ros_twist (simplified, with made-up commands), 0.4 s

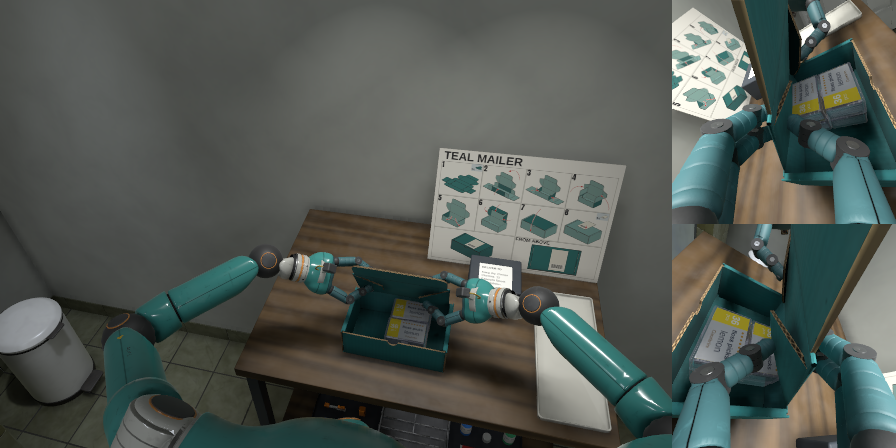R 565 -64 933, 28 87 -41, 82 1 57, 17, tips 0 -17 143, 12 18 146, -12 16 145. L 569 71 941, 29 -86 -41, -83 -1 -56, 3, tips 0 10 143, 12 -10 145, -12 -9 145. Base. Camera -189 -107 1791, 72 23 -65, 26 -96 -6

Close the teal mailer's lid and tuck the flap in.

right_twist: {linear: {x: -0.013, y: -0.042, z: -0.009}, angular: {x: 0.00, y: 0.00, z: 0.00}}
right_gripper: {position: 0.060}
right_thumb: {thumb_x: 0.000, thumb_y: -0.047, thumb_z: 0.002}
right_index: {index_x: 0.000, index_y: 0.020, index_z: 0.003}
right_middle: {middle_x: 0.000, middle_y: 0.022, middle_z: 0.003}
left_twist: {linear: {x: 0.000, y: 0.000, z: 0.000}, angular: {x: 0.00, y: 0.00, z: 0.00}}
left_gripper: {position: 0.000}
left_thumb: {thumb_x: 0.000, thumb_y: 0.001, thumb_z: 0.003}
left_index: {index_x: 0.000, index_y: 0.000, index_z: 0.000}
left_middle: {middle_x: 0.000, middle_y: 0.000, middle_z: 0.000}
cmd_vel: {linear: {x: 0.000, y: 0.000}, angular: {z: 0.000}}
